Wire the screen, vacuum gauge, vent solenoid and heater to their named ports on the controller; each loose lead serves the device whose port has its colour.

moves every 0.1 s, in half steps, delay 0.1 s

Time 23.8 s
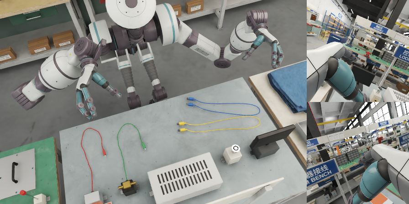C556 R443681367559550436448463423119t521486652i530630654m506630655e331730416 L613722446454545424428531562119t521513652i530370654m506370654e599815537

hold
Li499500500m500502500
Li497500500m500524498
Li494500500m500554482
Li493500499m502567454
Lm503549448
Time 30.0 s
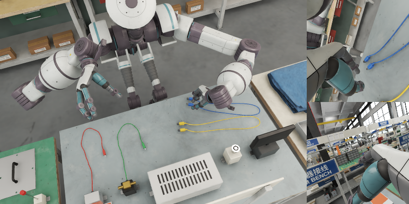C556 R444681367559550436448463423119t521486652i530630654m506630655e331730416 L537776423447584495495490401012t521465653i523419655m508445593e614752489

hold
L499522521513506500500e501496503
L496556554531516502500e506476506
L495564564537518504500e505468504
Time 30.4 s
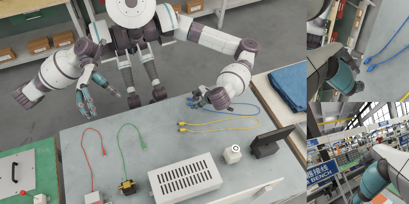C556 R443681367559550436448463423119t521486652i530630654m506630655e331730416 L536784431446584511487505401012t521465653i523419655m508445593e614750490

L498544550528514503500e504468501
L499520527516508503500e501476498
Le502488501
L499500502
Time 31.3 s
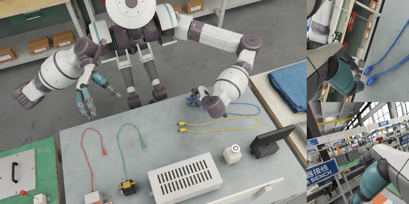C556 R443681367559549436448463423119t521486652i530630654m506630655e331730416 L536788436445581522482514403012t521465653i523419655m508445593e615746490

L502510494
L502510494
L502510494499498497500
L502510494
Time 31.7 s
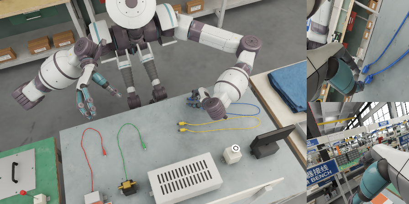C556 R443681367559550436448463423119t521486652i530630654m506630655e331730416 L536790435445581522482514403012t521465653i523419655m508445593e614747489

L502510494
L501510498
L500510500
L500512500
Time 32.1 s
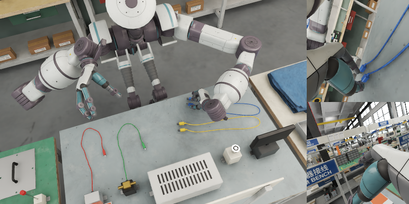C556 R443681367559550436448463423119t521486652i530630654m506630655e331730416 L537793434446582521483514402012t521465653i523419655m508445593e614748489

L500512500
L500512500
L500512500
L500512500
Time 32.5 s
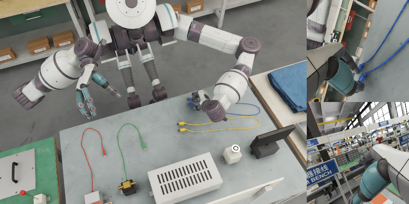C556 R443681367559550436448463423119t521486652i530630654m506630655e331730416 L537795434446582521483514402012t521465653i523419655m508445593e614749489

L500512500
L500510500e500498500
L500510500e500498500
L500498500e500504500
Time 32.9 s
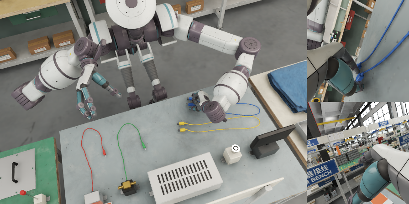C556 R443681367559549436448463423119t521486652i530630654m506630655e331730416 L537797434446582520483513402011t519464653i523419655m508445593e614749489

hold
Lt502501500
L500500500
hold
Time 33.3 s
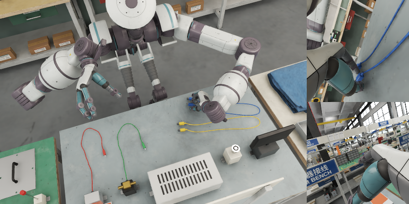C556 R443681367559549436448463423119t521486652i530630654m506630655e331730416 L537796434446582521483514402012t521465653i523419655m508445593e614750489

hold
L502502501t500497500i500504500
L504502501i500504499m500500499
Lt502486497i502514496m500500497
L500502500t503476492i504524491m500501496
Lt503476492i504523492m500500496
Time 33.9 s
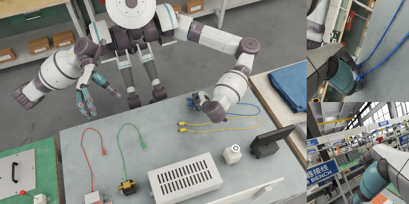C556 R444681367559550436448463423119t521486652i530630654m506630655e331730416 L537797434446582521483514402000t522457652i524428653m509446591e614750489

Lt501485495i502514495m500500496
Lt502490497i502510497m500500496
Lt501491497i501508497m500500496
Lt502489497i502510497m500500496
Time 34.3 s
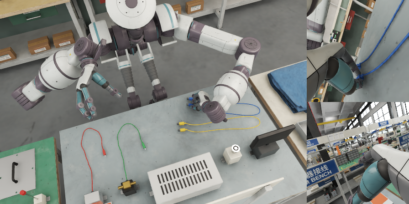C556 R443681367559550436448463423119t521486652i530630654m506630655e331730416 L537797434446582521483514402000t521457652i525428653m509446586e614750489

Lt503479492i504520492m500500496
L498502499t504472489i505527488m500500496
Lt504471488i505528487m500500496
Lt504470488i504530486m500499497
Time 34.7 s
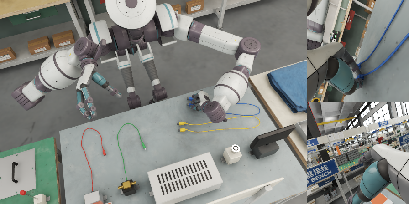C556 R443681367559549436448463423119t521486652i530630654m506630655e331730416 L537797434446582521483514402000t521456651i526428653m509445581e614750489

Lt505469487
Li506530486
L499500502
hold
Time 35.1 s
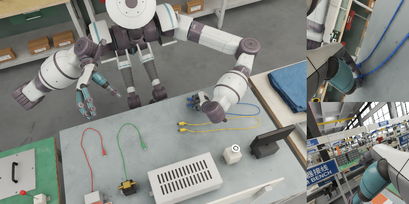C556 R443681367559550436448463423119t521486652i530630654m506630655e331730416 L537797434446582521483514402000t520456652i524429653m509445579e614750489

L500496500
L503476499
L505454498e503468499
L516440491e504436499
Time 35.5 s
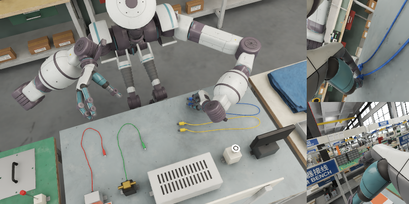C556 R444681367559550436448463423119t521486652i530630654m506630655e331730416 L537792434446582521483514402000t519456652i524429653m509445579e614747489

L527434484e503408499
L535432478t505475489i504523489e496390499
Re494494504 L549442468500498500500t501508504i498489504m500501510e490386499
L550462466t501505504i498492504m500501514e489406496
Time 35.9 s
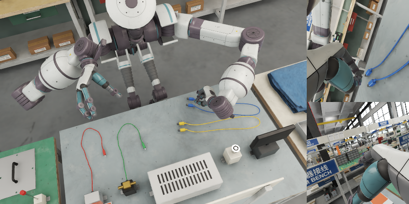C556 R443681367559549436448463423119t521486652i530630654m506630655e331729416 L546777428445581520484513402000t520451651i526433653m509446584e614725489

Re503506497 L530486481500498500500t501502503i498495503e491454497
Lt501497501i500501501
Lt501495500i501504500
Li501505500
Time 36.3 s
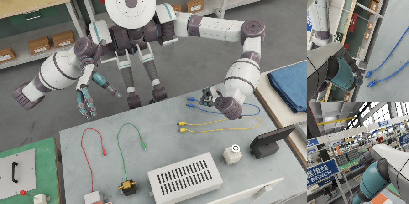C556 R444681367559550436448463423119t521486652i530630654m506630655e331730416 L549776426445581520485513402000t521450653i525431655m509446593e613720488

Li500504500
L500490500t500501500i500501500e497486501
L500476500t500507500i499494500e495468502
L500470500t500513500i498486501e493462502
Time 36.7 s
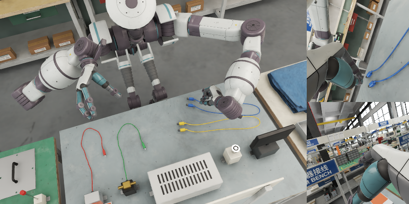C556 R444681367559550437448463423119t521486652i530630654m506630655e331731416 L549774427445581520485513402000t521452654i525432655m509446593e612717489

L500470500t500513500i498487500e493466502
L500482500i499492499e494476500
Le497488501
hold
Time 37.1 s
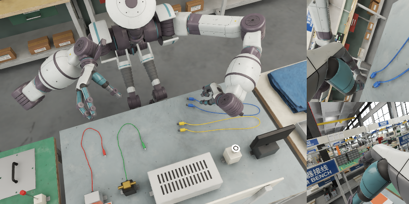C556 R443681367559549436448463423119t521486652i530630654m506630655e331730416 L548770426445581520484513402011t521464654i523420655m509446593e611711489

hold
L487512508
L474524514500502500500
L461538521502504501500
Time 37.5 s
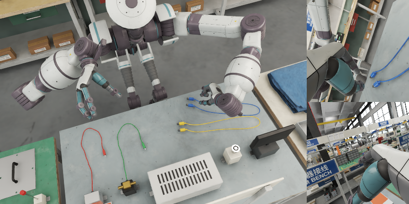C556 R443681367559550436448463423119t521486652i530630654m506630655e331730416 L546772428445581520484513402012t521465654i523420655m509446593e611712489

L454548522502506501500e496514486
L458560519502508501500e494516481
L468562514500510500500e493518478
L482556509500508500500e496524482
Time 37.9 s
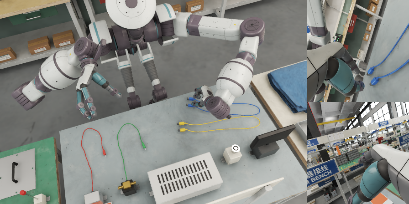C556 R443681367559550436448463423119t521486652i530630654m506630655e331730416 L537786432447581524477514404012t521465654i523420655m509446593e610716485

L492538504500506500500e498518489
L499520502e499510496
Le500500500
hold
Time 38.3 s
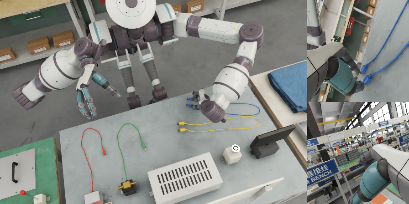C556 R444681367559550436448463423119t521486652i530630654m506630655e331730416 L536790433447581526476514404012t521465654i523420655m509446593e609719483

hold
L500502500
L498506499
L496508501
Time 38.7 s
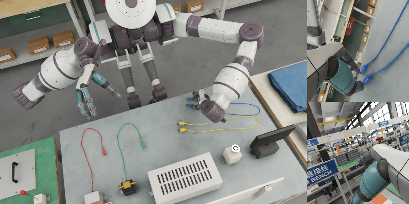C556 R443681367559550436448463423119t521486652i530630654m506630655e331730416 L536791433447581525476514404012t521465654i523420655m509446593e609719483

L497510501
L499510502
L500512500
L500512500
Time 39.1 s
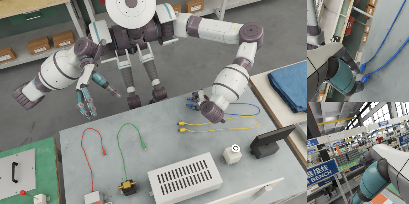C556 R443681367559550436448463423119t521486652i530630654m506630655e331730416 L536792433447581525476514404012t521465654i523420655m509446593e609720482

L500512500
L500512500
L500512500
L500510500
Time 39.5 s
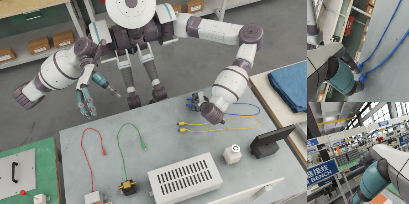C556 R443681367559550436448463423119t521486652i530630654m506630655e331730416 L536795433447581525476514404012t521465654i523420655m509446593e609722482

L500510500
L500512500e500498500
L500512500
L500498500
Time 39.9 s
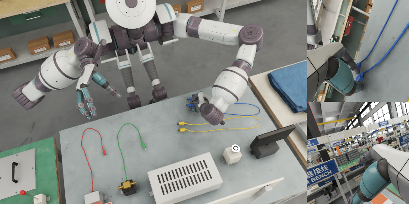C556 R443681367559549436448463423119t521486652i530630654m506630655e331730416 L536797433447581525476514404011t519464653i523420655m509446593e609722482

L497498501t503501500
hold
Lt501500500
L500500500
hold
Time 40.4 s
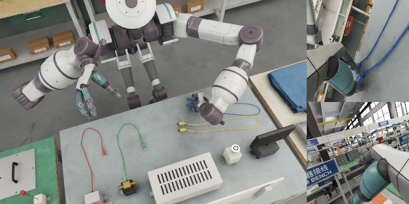C556 R443681367559550436448463423119t521486652i530630654m506630655e331730416 L536796433447581525476514404011t521464653i523420655m509446593e609722482

Lt500498500i500501500
L503502499t500499500i500499500
L504502495t501490498i501508498m500500498
L503502497t502480494i503518494m500501496
Lt504472490i505527490
Li504521492m500500496
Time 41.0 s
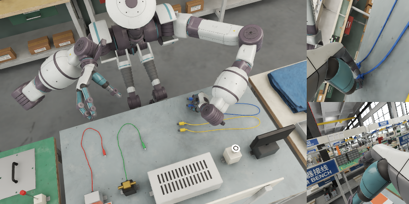C556 R444681367559550436448463423119t521486652i530630654m506630655e331730416 L536797432447581525476514404000t522455651i525427653m509446589e609722482

L500500500t502484494i502516494m500500496
Li502516495m500500496
Lt502486495i502515495m500500496
Lt503483494i503518494m500500496
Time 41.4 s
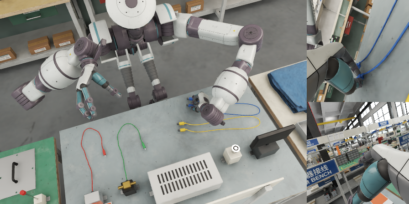C556 R443681367559550436448463423119t521486652i530630654m506630655e331730416 L536797432447581525476514404000t521455651i525427653m509446585e609722482

Lt504474489i505527488m500500496
L498502499t504472488i505528487m500500496
Lt505470488i506530487m500499497
Lm500499498
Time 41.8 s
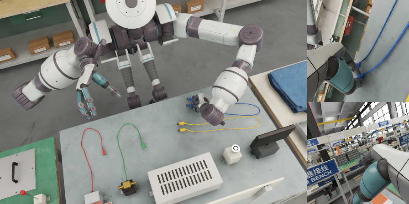C556 R443681367559550436448463423119t521486652i530630654m506630655e331730416 L536797432447581525476514404000t521455651i524427653m509446580e609722481

Lm500499498
Li506530486m500499499
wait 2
L502480494
L503456486497496501500
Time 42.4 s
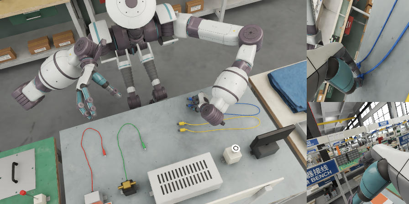C556 R444681367559550436448463423119t521486652i530630654m506630655e331730416 L536795432447581525476514404000t521455652i524427653m509444579e609722482

L500440464487482502500e504470518
L496436444477468505500e509466529
L497440427471458505500e519490538
L504452419468454502500e523510539
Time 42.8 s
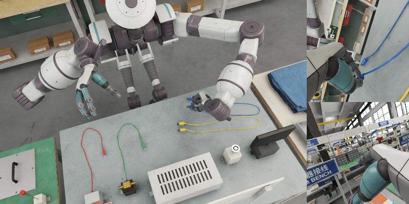C556 R443681367559549436448463423119t521486652i530630654m506630655e331730416 L536781418443582498500497400000t521455652i524427653m509444579e611717487

L514464414466452499500e522522535
L521472412465452497500e522526535
L529478415465452492500e518514534
L537484417465452490500e514494534
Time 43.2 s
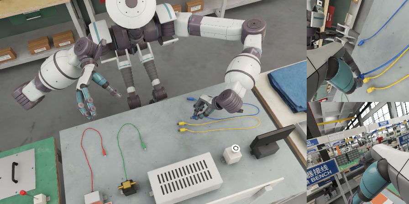C556 R444681367559550436448463423119t521486652i530630654m506630655e331730416 L542775397454579460532473409000t521455652i524427653m509444579e615721493

L544486422467452487500
L550494428470452483500
L554498434470452481500e509490529
L558504442471452480500e509484530
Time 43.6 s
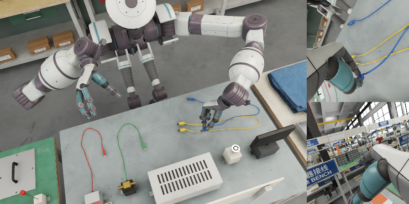C556 R443681367559549436448463423119t521486652i530630654m506630655e331730416 L552773383478573435553453430000t521455652i524427653m509444579e617718499

L560506453472452476500e506478527
L562510462475452475500
L564514473478452471500
L563520481482452471500
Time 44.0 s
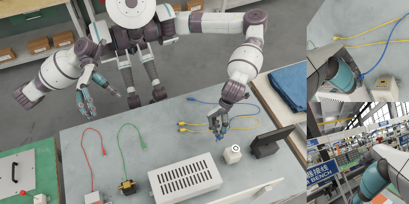C556 R443681367559549436448463423119t521486652i530630654m506630655e331730416 L569775373521559422562430464000t521455652i524427653m509444579e618714503

L562524492485452470500
L561526502486452466500e491480489
L556528510489452465500e492494480
L550530519493452466500e491512470
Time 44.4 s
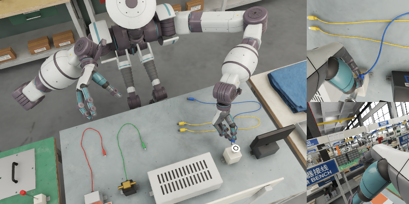C556 R443681367559549436448463423119t521486652i530630654m506630655e331730416 L583780374559543431551415491000t521455652i524427653m509444579e616712501

L546534526497452465500e487514458
L542538531500452464500e478504446
L533538532501452465500
L525538532503454465500
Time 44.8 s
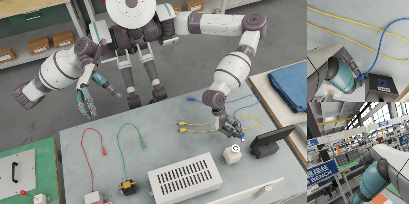C556 R444681367559550436448463423119t521486652i530630654m506630655e331730416 L592787382586525456530405505000t521455652i524427653m509444579e613713491

L516528514504466476500
L510520497503480486500
L506510494
hold
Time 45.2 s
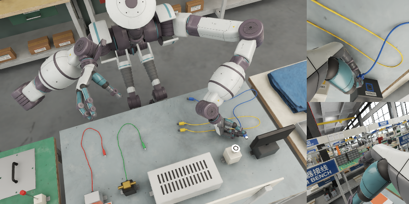C556 R443681367559550436448463423119t521486652i530630654m506630655e331730416 L595790382593517468520402507000t521455652i524427653m509444579e608715482

hold
hold
L511502504
L525504506503500499500
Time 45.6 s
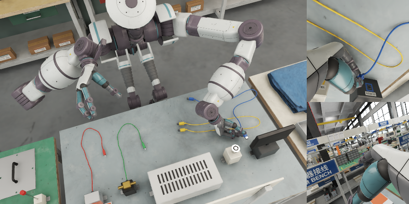C556 R443681367559550436448463423119t521486652i530630654m506630655e331730416 L595790382593517468520402507000t521455652i524427653m509444579e608715482

L541504510503500497500
L550504509501500496500e513500523
L552506507502500494500e512502521
L549506504503500492500e509504516
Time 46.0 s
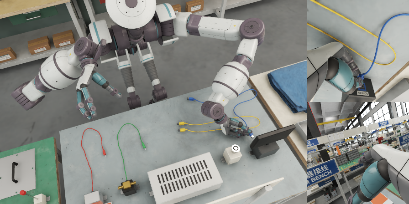C556 R444681367559549436448463423119t521486652i530630654m506630655e331730416 L607791385594515468517402505000t521455652i524427653m509444579e611715487

L539506498503500492500e502500505
L526502492502500494500e498502495
L511500493501500496500e496502492
hold
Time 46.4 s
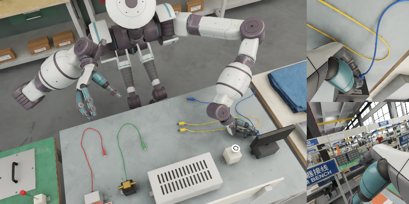C556 R443681367559550436448463423119t521486652i530630654m506630655e331730416 L612791383594511469513401503000t521455652i524428653m509444579e611716487

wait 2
L500502500
L503502499
L503502497
L502502494
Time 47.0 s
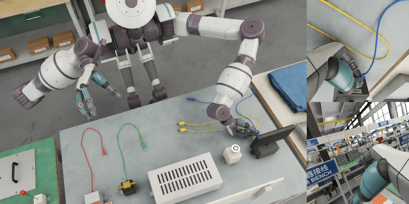C556 R443681367559549436448463423119t521486652i530630654m506630655e331730416 L612791383594512469513401503000t521455652i524428653m509444579e611716487

hold
L501502496
L501502496
L502502494
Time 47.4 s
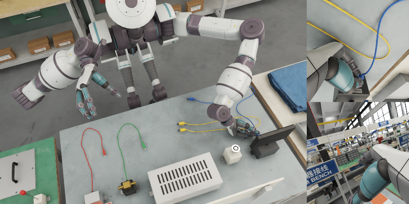C556 R443681367559549436448463423119t521486652i530630654m506630655e331730416 L612791382594512469513401503000t521455652i524428653m509444579e611716486

hold
L501502496
L501502496
L502502494
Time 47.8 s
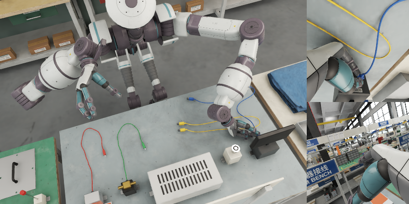C556 R443681367559549436448463423119t521486652i530630654m506630655e331730416 L612791382594512469513401503000t522455652i524428653m509444579e611716486

L500502500
hold
hold
hold
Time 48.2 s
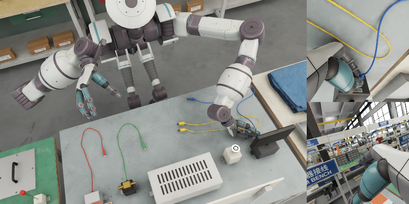C556 R443681367559549436448463423119t521486652i530630654m506630655e331730416 L612791382594512469513401503000t522455652i524428653m509444579e611716486

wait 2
L498502499
L496502499499500497500
L494502498
L493502496
L489504494
L489504494
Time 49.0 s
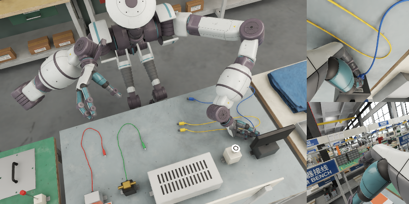C556 R443681367559549436448463423119t521486652i530630654m506630655e331730416 L611791381594511469512401504000t522455652i524428653m509444579e610716485

L491504495
L499504497503500497500
L504506499506500494500
L509506499509500492500
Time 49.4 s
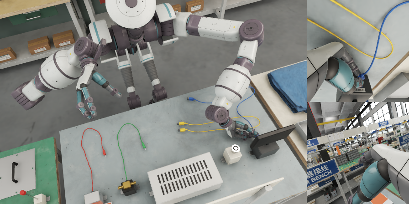C556 R443681367559549436448463423119t521486652i530630654m506630655e331730416 L610791381594510469511401502000t522455652i524428653m509444579e609716483

L510506497508500494500
L506504496496500501500
L501504492483500507500
L501502490493500502500
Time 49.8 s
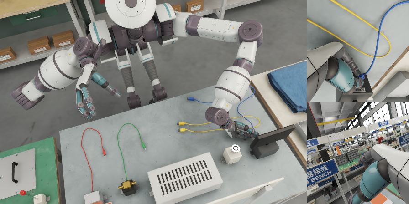C556 R443681367559549436448463423119t521486652i530630654m506630655e331730416 L611791381594511469513401503000t522456652i524428653m509444579e610717484

L506502489509500492500
L506502487504500493500
L508502490493500502500
L508502494
